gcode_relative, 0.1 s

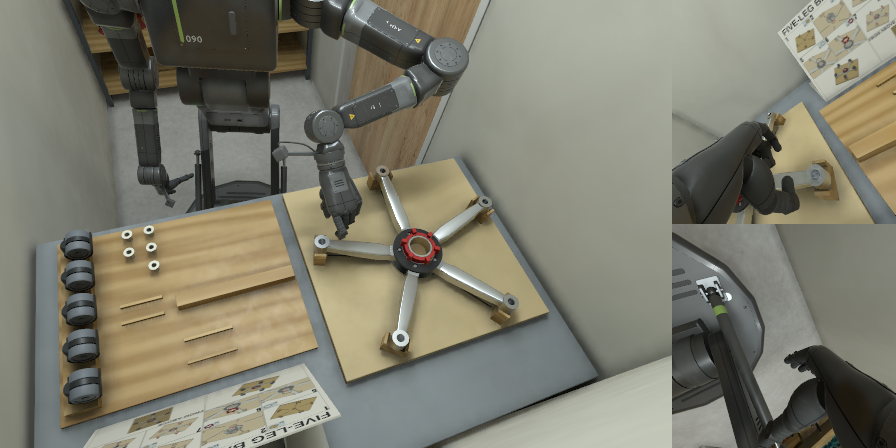R -42 -210 488, -65 53 -54, 3 -69 -72, 96, tips 15 -12 123, 21 106 124, 4 106 125, -12 107 122, -28 104 102. L 443 274 973, 13 5 -99, -93 -34 -13, 24, tips 16 -22 106, 16 -78 110, 6 -43 74, -10 -40 66, -21 -39 59. Base. Camera 951 166 1776, -53 12 -84, 6 99 11

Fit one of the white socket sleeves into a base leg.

T2 G91 G1 X-0.8 Y-26.3 Z-2.2 A-0.1 B0.7 C-3.2 S24.2
